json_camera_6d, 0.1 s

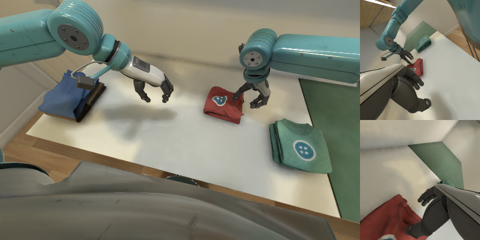R 258 -76 485, -19 43 88, 96 26 8, 64, tips 15 7 125, 21 87 125, 4 86 125. L -77 -69 387, 0 47 88, -100 6 -3, 37, tips 15 -21 124, 21 -73 125, 4 -73 125. Base. Head 12 62. Camera 452, 0 -47 -88
{"right": {"position": [0.258, -0.076, 0.485], "rotation": [0.194, -0.865, 0.462, 0.963, 0.258, 0.079], "gripper": 0.064, "thumb": [0.015, 0.007, 0.125], "index": [0.021, 0.087, 0.125], "middle": [0.004, 0.086, 0.125]}, "left": {"position": [-0.077, -0.069, 0.387], "rotation": [0.073, 0.882, -0.466, -0.997, 0.065, -0.033], "gripper": 0.037, "thumb": [0.015, -0.021, 0.124], "index": [0.021, -0.073, 0.125], "middle": [0.004, -0.073, 0.125]}, "base": [0.000, 0.000, 0.000], "head": [0.210, 1.082]}

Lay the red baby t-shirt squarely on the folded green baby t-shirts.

{"right": {"position": [0.258, -0.075, 0.486], "rotation": [0.197, -0.865, 0.461, 0.963, 0.258, 0.073], "gripper": 0.065, "thumb": [0.015, 0.007, 0.125], "index": [0.021, 0.087, 0.125], "middle": [0.004, 0.086, 0.125]}, "left": {"position": [-0.077, -0.069, 0.387], "rotation": [0.073, 0.882, -0.466, -0.997, 0.065, -0.033], "gripper": 0.037, "thumb": [0.015, -0.021, 0.124], "index": [0.021, -0.073, 0.125], "middle": [0.004, -0.073, 0.125]}, "base": [0.000, 0.000, 0.000], "head": [0.210, 1.082]}
